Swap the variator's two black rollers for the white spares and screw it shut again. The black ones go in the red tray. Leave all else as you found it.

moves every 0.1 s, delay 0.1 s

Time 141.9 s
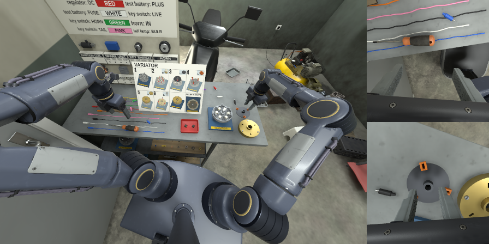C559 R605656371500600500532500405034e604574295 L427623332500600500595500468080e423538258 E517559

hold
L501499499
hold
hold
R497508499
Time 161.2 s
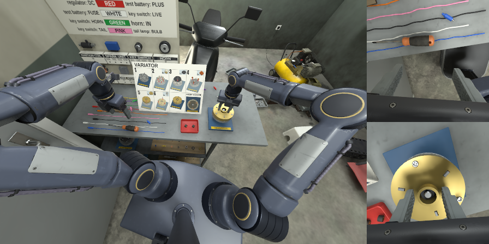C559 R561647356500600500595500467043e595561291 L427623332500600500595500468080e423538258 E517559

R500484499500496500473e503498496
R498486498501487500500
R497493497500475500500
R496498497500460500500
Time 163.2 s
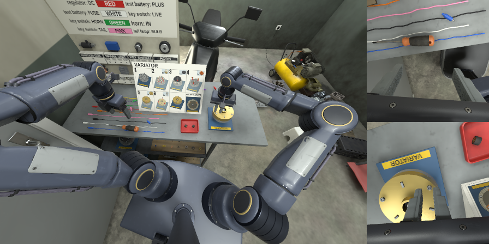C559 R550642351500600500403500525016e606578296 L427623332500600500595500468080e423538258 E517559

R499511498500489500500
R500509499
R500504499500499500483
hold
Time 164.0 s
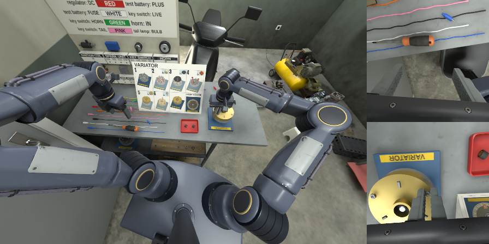C559 R549646350500600500400500503008e607581297 L427623332500600500595500468080e423538258 E517559

hold
hold
R501500499500525500500
R501500499500550500500e497490497
R501500499500562500500
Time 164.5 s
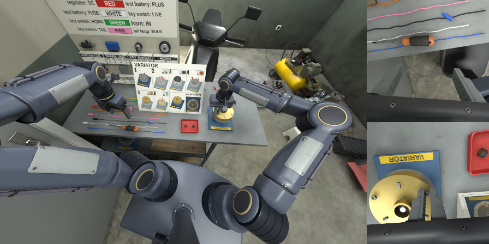C559 R549646350500600500400500506007e606580297 L427623332500600500595500468080e423538258 E517559

R501500499500564500500
R501500499500562500500e493487497
R501500499500562500500
R501500499500562499500
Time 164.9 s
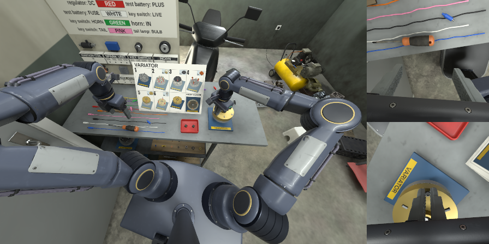C559 R549646350499600500450500587007e604574295 L427623332500600500595500468080e424538258 E517559

R501500499500562499500e491487497
R501500499500563500500
R501500499500563500500
R501500498500562500500e490487497
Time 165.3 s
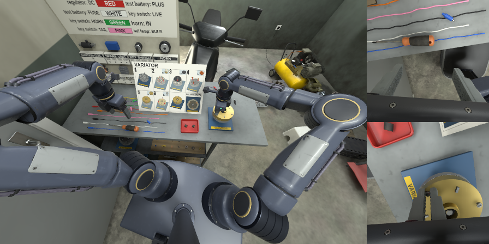C559 R549646350500600500537500593007e601568294 L427623332500600500595500468080e424538258 E517559

R501500498500561500500
R501500498500563500500
R501500498499562500500
R501500498499562500500e489489498
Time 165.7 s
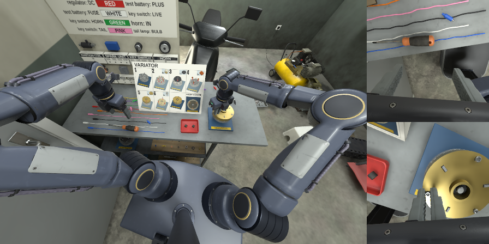C559 R549646350500600501596500529007e596562292 L427623332500600500595500468080e424538258 E517559

R501500498500562500500
R501500498500563500500
R501500498500563500500e486490497
R501500498500562500500
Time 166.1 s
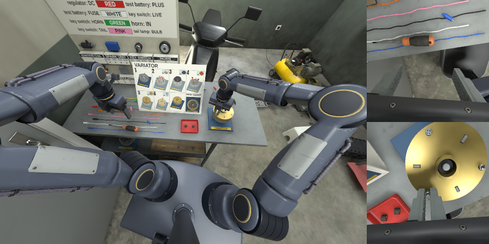C559 R549646350500600500588500453007e590557291 L427623332500600500595500468080e424538258 E517559

R501500498500563500500
R500500498500563500500
R500500498500558500510e487493499
R500500499500539500509
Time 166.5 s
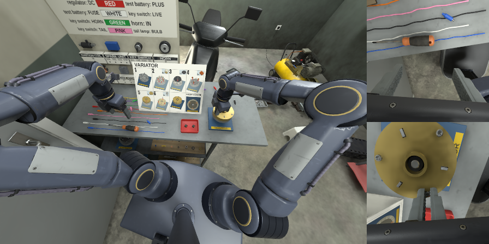C559 R550646350500600500508500400007e584552289 L427623332500600500595500468080e424538258 E517559

hold
R501500499500502500500
hold
hold
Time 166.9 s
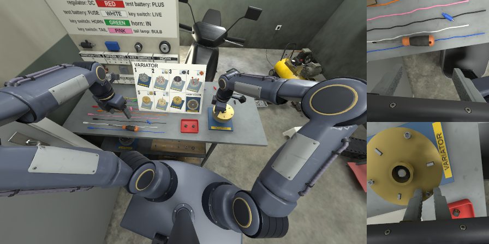C559 R550646350500600500473500404017e582551289 L427623332500600500595500468080e424538258 E517559

R500499499500495500500
R500498499500475500500
R500498499500453500500
R501498499500441500500
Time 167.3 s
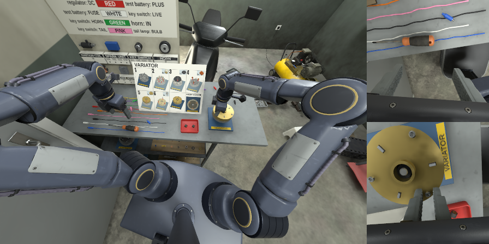C559 R550646350500600500487500401016e583552289 L427623332500600500595500468080e424538258 E517559

R500499499500438500500e516511504
R500499498500437500500
R500500499500437500500
R500500499500438500500e514513504
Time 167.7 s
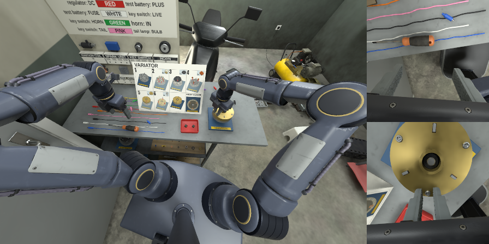C559 R549646350500600500568500427016e589556290 L427623332500600500595500468080e424538258 E517559

R500500499500438500500
R501499499500438500500
R501499499500439500500e513513504
R501500499500438500500
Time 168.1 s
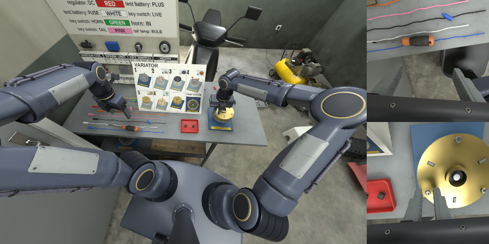C559 R549646350500600500600500496016e594561292 L427623332500600500595500468080e423538258 E517559

R500500499500437500500
R500500499500438500500e511515504
R500499499500438500500
R500499499500438500500
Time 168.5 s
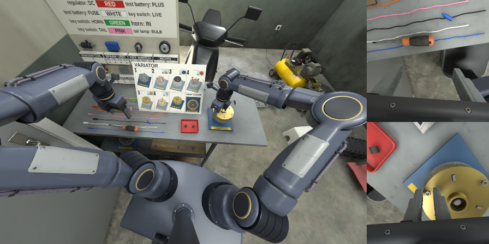C559 R549646350500600500566500576016e599567293 L427623332500600500595500468080e423538258 E517559

R500499499501437500500e510515504
R500500498501438500500
R501500499500438500500
R501500499500438500500e507516505
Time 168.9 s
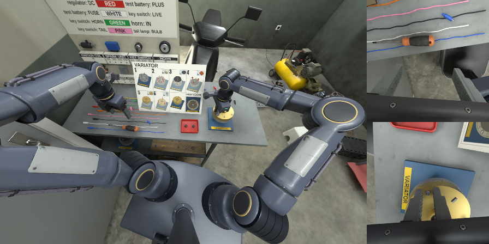C559 R549646350500600500482500598016e603573295 L427623332500600500595500468080e424538258 E517559

R500500499500437500500
R500501499501438500500e506516504
R500501499501441500484
R500500499500464500500
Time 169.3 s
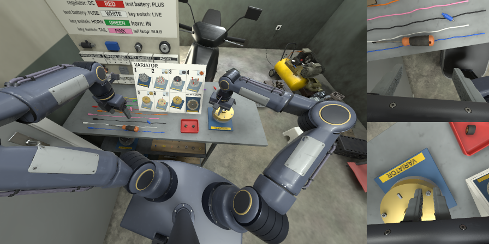C559 R549646350500600500407500537016e606579297 L427623332500600500595500468080e423538258 E517559

R500499498500486500500
R500500499
R501500499
hold
